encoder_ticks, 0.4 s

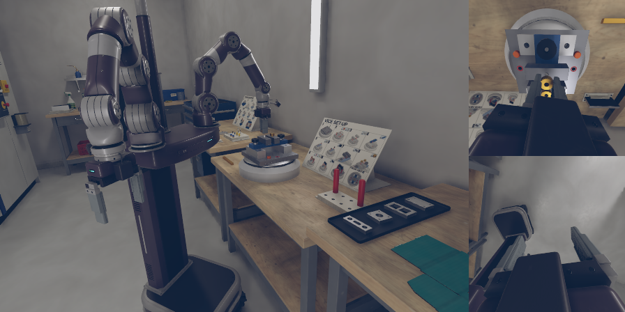R joints 54 13 26 103 0 38 -54, 269 -479 255, 0 0 -100, 0 -100 0, 94. L joints 55 6 34 109 0 31 166, 243 446 235, 0 0 -100, -65 76 0, 24. Torso joints 730. Base. Camera 783 -824 537, -48 83 -30, 87 48 -6
2666,2199,2340,3218,2048,2483,1430,94,2670,2112,2438,3283,2051,2406,3937,24,730,0,0,2048

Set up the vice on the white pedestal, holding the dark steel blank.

2666,2199,2340,3218,2048,2483,1430,94,2670,2116,2442,3283,2050,2397,3936,0,730,0,0,2048
